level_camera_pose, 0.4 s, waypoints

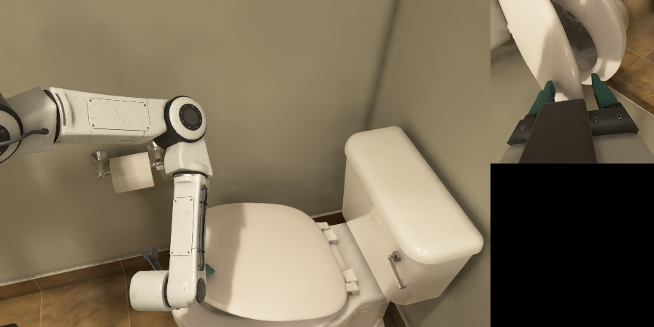R -118 992 579, 28 79 54, -61 58 -54, 72. Camera 1562, 0 71 70, 100 1 0
R470748395528579554439558446072

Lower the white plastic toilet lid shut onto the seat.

R466767394533583544446555437072
